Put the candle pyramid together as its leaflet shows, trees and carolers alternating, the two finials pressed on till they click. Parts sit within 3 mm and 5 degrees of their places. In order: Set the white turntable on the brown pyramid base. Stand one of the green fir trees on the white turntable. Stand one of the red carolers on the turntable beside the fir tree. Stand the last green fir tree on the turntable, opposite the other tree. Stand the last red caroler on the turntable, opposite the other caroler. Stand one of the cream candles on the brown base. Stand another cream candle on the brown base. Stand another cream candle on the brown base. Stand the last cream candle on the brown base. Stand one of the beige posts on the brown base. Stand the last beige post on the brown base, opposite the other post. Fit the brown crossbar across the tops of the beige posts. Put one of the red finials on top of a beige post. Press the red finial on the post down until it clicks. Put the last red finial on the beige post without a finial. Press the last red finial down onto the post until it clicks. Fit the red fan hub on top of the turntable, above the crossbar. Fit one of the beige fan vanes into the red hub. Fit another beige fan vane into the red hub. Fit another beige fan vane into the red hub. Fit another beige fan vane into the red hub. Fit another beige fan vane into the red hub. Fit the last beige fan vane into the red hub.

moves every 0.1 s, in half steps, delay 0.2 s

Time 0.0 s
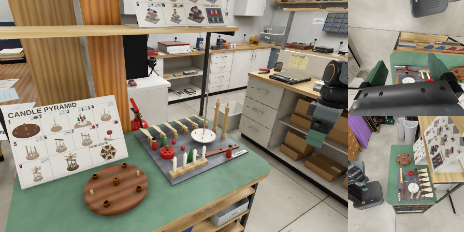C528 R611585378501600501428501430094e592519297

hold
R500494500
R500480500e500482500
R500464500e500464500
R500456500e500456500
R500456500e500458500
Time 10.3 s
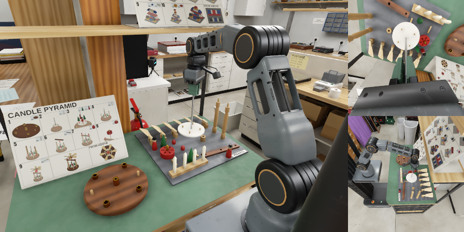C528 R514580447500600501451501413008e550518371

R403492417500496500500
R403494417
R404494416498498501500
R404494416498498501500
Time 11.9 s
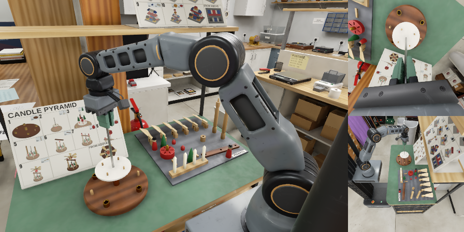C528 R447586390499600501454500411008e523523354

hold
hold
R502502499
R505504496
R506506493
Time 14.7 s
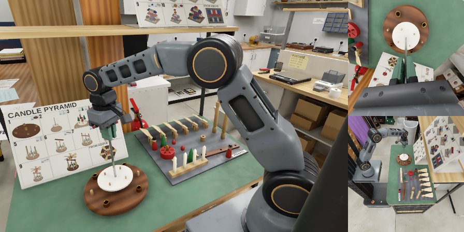C528 R448595389499600501454500411020e522523354

hold
hold
hold
R500496500
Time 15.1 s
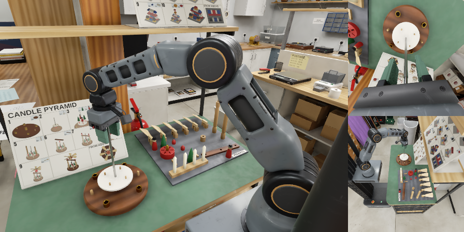C528 R448595389499600501454500411042e522523354

R500482500
R500462500
R502434499
R503412501500498500500
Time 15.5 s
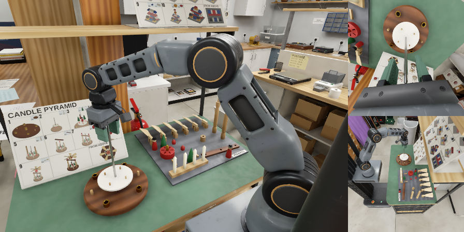C528 R448591389499600501454500411042e523523354

R504400505501490502500
R511404513502482506500
R526434522503476507500
R541470534504468511500
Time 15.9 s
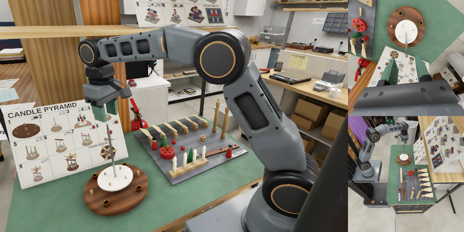C528 R449571390497600502461500408042e527520353

R556510545504454516500
R569536553503442520500
R574550554502436523500
R577558550498434522500
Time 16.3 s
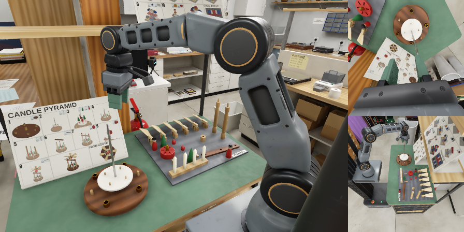C528 R461571399485599501494500400042e538513352

R573560545495436521500
R572562543493434522500
R576566542491432521500
R581570540488430519500
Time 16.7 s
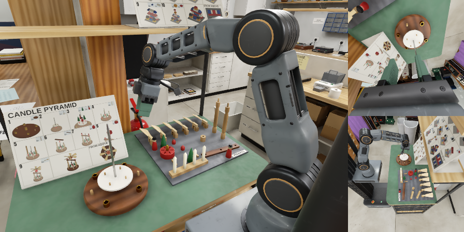C528 R477584410471595487542500409042e546512356

R581572538486430518500
R584576537480428516500
R586578536479428512500
R587578532478430510500
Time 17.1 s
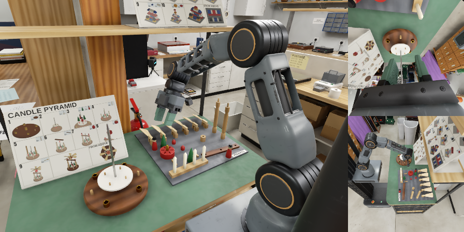C528 R495600418473587460583500444042e546520372

R589580526477432507500
R586584525480438503500
R570578521487458500500
R552566513494478500500
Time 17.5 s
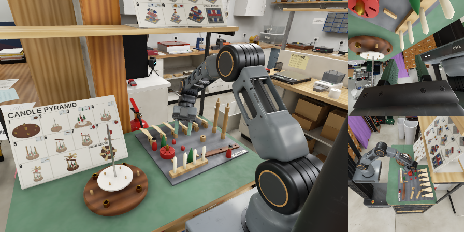C528 R517620425497576435600500495042e545535390

R528550507497490499500
R508532504
R498514501
hold
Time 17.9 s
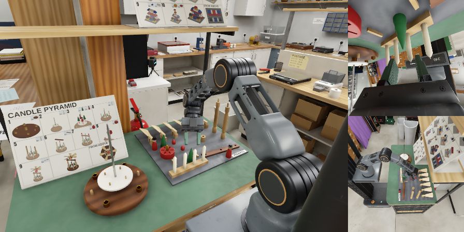C528 R522630426501575433600500502042e545543396

hold
R500508500
R500518500
R500534500
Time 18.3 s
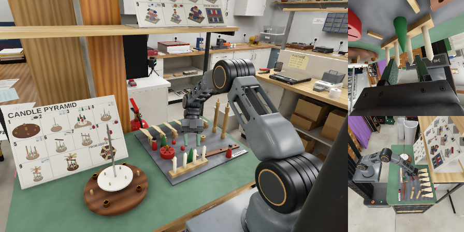C528 R522631426502575434600499502042e545543396

R500548500
R500554500
R500554500
R500540500
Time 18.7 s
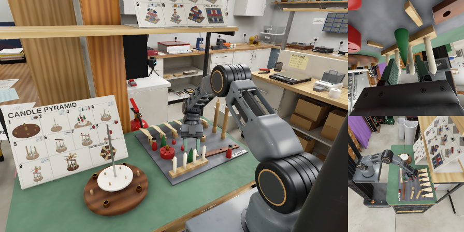C528 R522640426502575434600499502042e544549399

R501524502502502499500
R501510502
R500502500500500500500
hold
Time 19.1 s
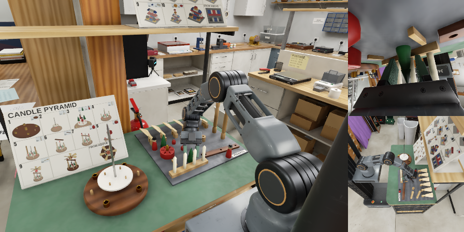C528 R522646427501575434600499501042e543553400

hold
R500500500500500500479
hold
hold
hold
